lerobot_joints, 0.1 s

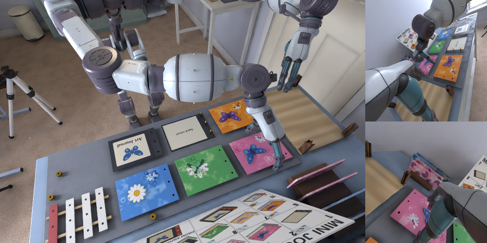R joints 121 -7 -86 57 50 -74 66, 909 285 838, 0 -1 -100, 100 4 0, 91, tips 22 -10 153, 30 52 80, 6 152 151. L joints 104 76 -55 93 103 -71 -29, 733 490 941, -1 0 -100, -72 69 0, 119, tips 22 14 152, 30 -130 154, 6 -130 154. Torso joints 289. Base. Camera 1129 -100 1449, -56 23 -80, 41 91 -3
{"right_j1.pos": 120.7, "right_j2.pos": -6.7, "right_j3.pos": -86.3, "right_j4.pos": 57.3, "right_j5.pos": 49.8, "right_j6.pos": -74.4, "right_j7.pos": 66.1, "right_grip.pos": 77, "right_thumb_x.pos": 22.3, "right_thumb_y.pos": -9.7, "right_thumb_z.pos": 152.9, "right_index_x.pos": 30.3, "right_index_y.pos": 52.3, "right_index_z.pos": 79.8, "right_middle_x.pos": 5.6, "right_middle_y.pos": 151.9, "right_middle_z.pos": 151.0, "left_j1.pos": 104.2, "left_j2.pos": 75.6, "left_j3.pos": -55.4, "left_j4.pos": 93.4, "left_j5.pos": 103.0, "left_j6.pos": -71.4, "left_j7.pos": -28.9, "left_grip.pos": 100, "left_thumb_x.pos": 21.5, "left_thumb_y.pos": 13.6, "left_thumb_z.pos": 151.9, "left_index_x.pos": 29.9, "left_index_y.pos": -129.6, "left_index_z.pos": 153.6, "left_middle_x.pos": 5.8, "left_middle_y.pos": -130.1, "left_middle_z.pos": 154.5, "t1.pos": 289.1, "forward.pos": 0.0, "left.pos": 0.0, "turn_left.pos": 0.0}

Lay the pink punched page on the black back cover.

{"right_j1.pos": 120.4, "right_j2.pos": -6.6, "right_j3.pos": -86.4, "right_j4.pos": 57.1, "right_j5.pos": 49.6, "right_j6.pos": -74.0, "right_j7.pos": 66.0, "right_grip.pos": 76, "right_thumb_x.pos": 22.3, "right_thumb_y.pos": -9.5, "right_thumb_z.pos": 152.9, "right_index_x.pos": 30.3, "right_index_y.pos": 51.9, "right_index_z.pos": 79.9, "right_middle_x.pos": 5.6, "right_middle_y.pos": 151.9, "right_middle_z.pos": 151.0, "left_j1.pos": 104.2, "left_j2.pos": 75.5, "left_j3.pos": -55.4, "left_j4.pos": 93.4, "left_j5.pos": 103.0, "left_j6.pos": -71.5, "left_j7.pos": -28.9, "left_grip.pos": 100, "left_thumb_x.pos": 21.5, "left_thumb_y.pos": 13.6, "left_thumb_z.pos": 151.9, "left_index_x.pos": 29.9, "left_index_y.pos": -129.6, "left_index_z.pos": 153.6, "left_middle_x.pos": 5.8, "left_middle_y.pos": -130.1, "left_middle_z.pos": 154.5, "t1.pos": 289.1, "forward.pos": 0.0, "left.pos": 0.0, "turn_left.pos": 0.0}
